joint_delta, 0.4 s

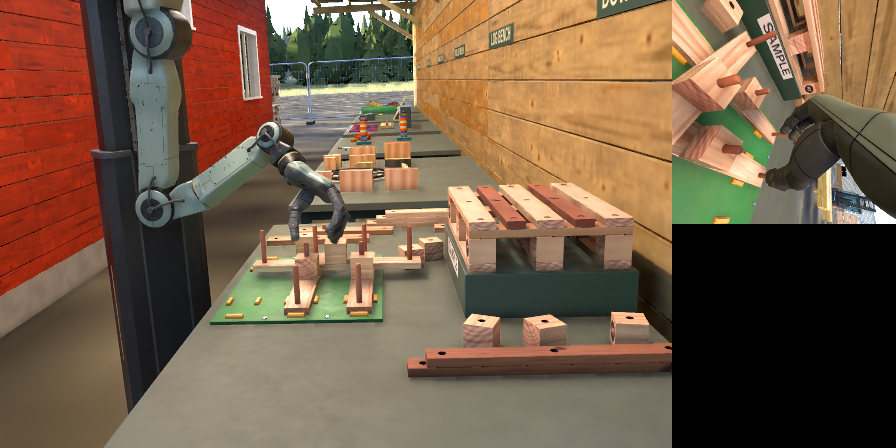R joints -44 -12 136 -32 -84 -15, 435 161 139, 37 -46 -81, 78 62 0, 68, tips 20 13 149, 28 99 150, 6 99 150, -17 99 145. Torso joints 691. Base. Camera 1533 -559 459, -80 56 -22, 59 81 -5

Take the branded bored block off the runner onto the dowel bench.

R312500458366478574499t500500500i500500500m500500500r500500500 B500500500
